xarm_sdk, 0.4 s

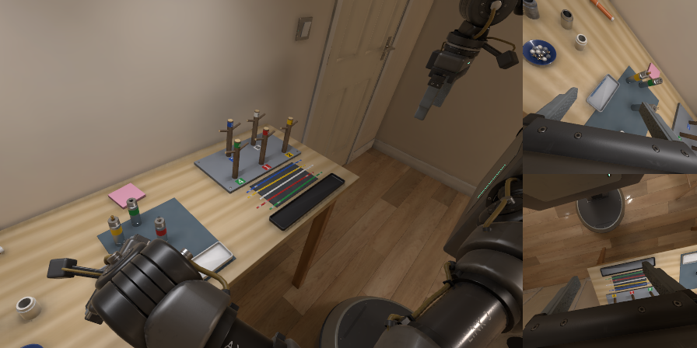R 314 37 396, 0 0 -100, 0 100 0, 110. L 548 705 138, 67 1 -74, 42 -83 36, 110. Camera 195 756 636, 49 -60 -63, -71 -70 12
right.set_servo_cartesian([314.3, 36.9, 396.0, 180.0, 0.0, -180.0])
right.set_gripper_position(850)
left.set_servo_cartesian([548.3, 705.1, 137.9, 154.1, -34.5, 41.9])
left.set_gripper_position(850)

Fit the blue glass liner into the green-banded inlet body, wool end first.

right.set_servo_cartesian([314.3, 36.6, 396.0, 180.0, 0.0, -180.0])
left.set_servo_cartesian([587.1, 681.3, 107.8, 168.9, -41.4, 17.7])
